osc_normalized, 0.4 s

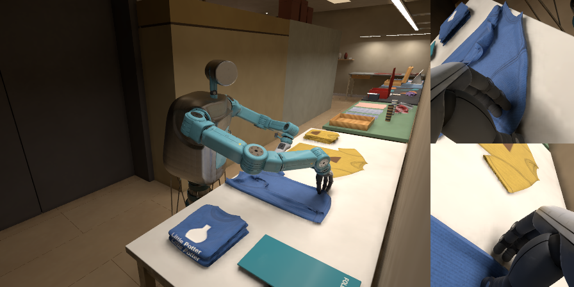R 653 -79 816, 0 0 -100, 54 84 0, 34, tips 15 22 124, 21 71 126, 4 71 126. L 431 115 816, 0 0 -100, 35 94 0, 35, tips 15 -22 124, 21 -71 125, 4 -72 125. Base. Camera 515 -1187 1413, -31 89 -34, 95 32 -1

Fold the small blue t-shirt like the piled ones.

[-0.008, -0.011, -0.001, 0.000, 0.000, 0.000, 0.57, -0.003, 0.036, -0.002, 0.000, -0.037, -0.006, 0.000, -0.052, -0.004, -0.004, -0.022, 0.000, 0.000, 0.000, 0.000, 0.53, 0.001, -0.047, 0.000, 0.000, 0.045, -0.002, 0.003, 0.044, 0.000, 0.000, 0.000, 0.000]
